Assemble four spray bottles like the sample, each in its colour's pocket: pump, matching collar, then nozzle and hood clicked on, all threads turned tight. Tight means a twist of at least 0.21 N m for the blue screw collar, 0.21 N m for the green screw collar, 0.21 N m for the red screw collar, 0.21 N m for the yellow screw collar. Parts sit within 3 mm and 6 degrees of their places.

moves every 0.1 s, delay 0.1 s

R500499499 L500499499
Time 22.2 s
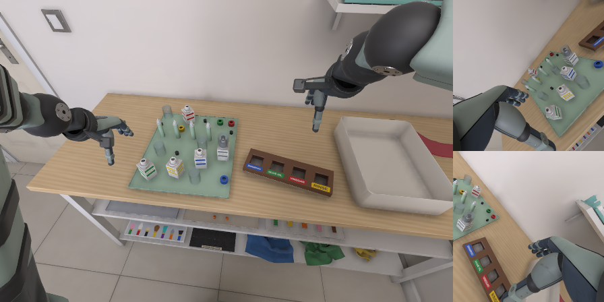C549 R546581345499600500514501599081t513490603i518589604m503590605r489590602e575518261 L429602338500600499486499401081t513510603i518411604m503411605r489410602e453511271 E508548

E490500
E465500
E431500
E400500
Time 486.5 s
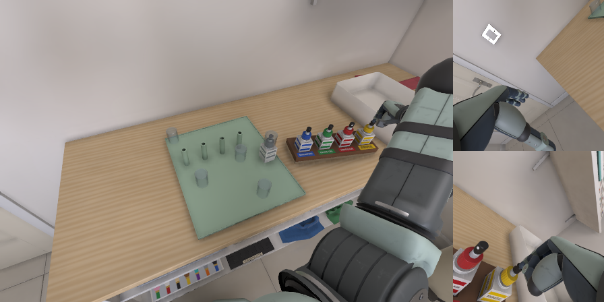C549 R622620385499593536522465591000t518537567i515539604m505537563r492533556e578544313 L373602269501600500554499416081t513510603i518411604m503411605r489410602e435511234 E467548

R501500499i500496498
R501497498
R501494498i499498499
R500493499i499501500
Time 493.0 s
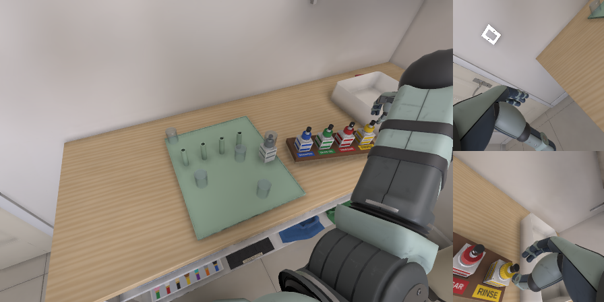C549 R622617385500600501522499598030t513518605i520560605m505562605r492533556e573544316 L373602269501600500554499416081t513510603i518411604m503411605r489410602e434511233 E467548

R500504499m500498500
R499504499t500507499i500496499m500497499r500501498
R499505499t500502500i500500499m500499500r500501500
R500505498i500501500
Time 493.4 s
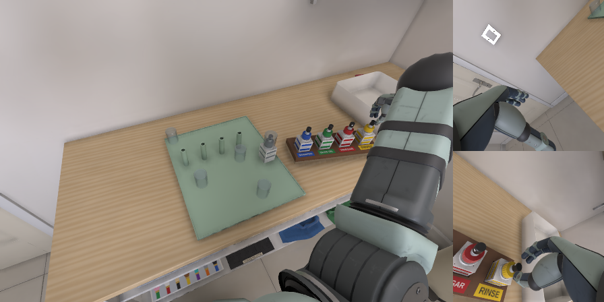C549 R622620386500600500522500598023t513522604i520556605m505558605r492534555e573545316 L373602269501600500554499416081t513510603i518411604m503411605r489410602e434511233 E467548

R500504498
R500504498
R499502499
R499500499
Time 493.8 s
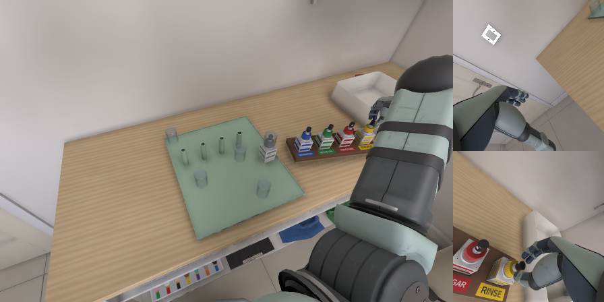C549 R622622385500600500522500598024t512521605i520558605m505558605r492534556e573546317 L373602269501600500554499416081t513510603i518411604m503411605r489410602e434511233 E467548

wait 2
Rt500504500i500497500m500496500
Rt500505500i500495500m500495500
Rt500505500i500495500m500495500
Rt500505500i500495500m500495500
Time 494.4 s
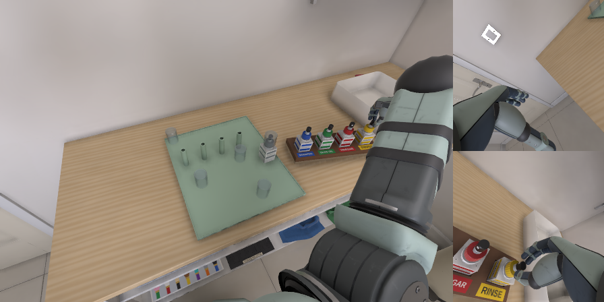C549 R622622385500600500522500598019t513524605i520556605m505555605r492534556e573546317 L373602269501600500554499416081t513510603i518411604m503411605r489410602e434511233 E467548

Rt500505500i500495500m500495500
Rt500505500i500495500m500495500
Rt500500499i500499500m500494500
Rt500502499m500499499r500500499
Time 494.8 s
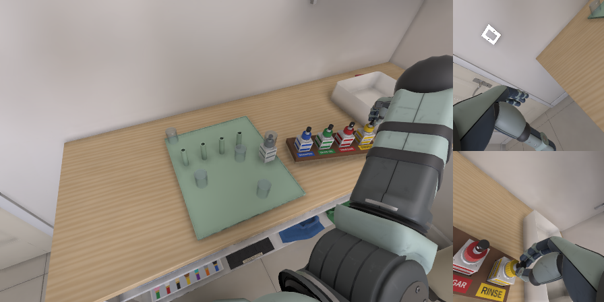C549 R622622386500600500522500598010t513528605i520551606m505550606r492534556e573546317 L373602269501600500554499416081t513510603i518411604m503411605r489410602e434511233 E467548

Ri500500499
hold
R500499499i500499500r500500499
hold
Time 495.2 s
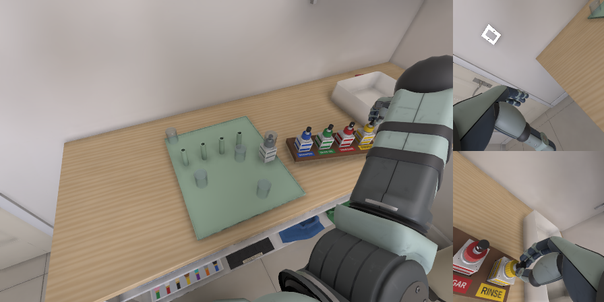C549 R622622386500600500522500598011t513527605i520551605m506549605r492534555e573546317 L373602269501600500554499416081t513510603i518411604m503411605r489410602e434511233 E467548

hold
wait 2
R500498498
hold
hold
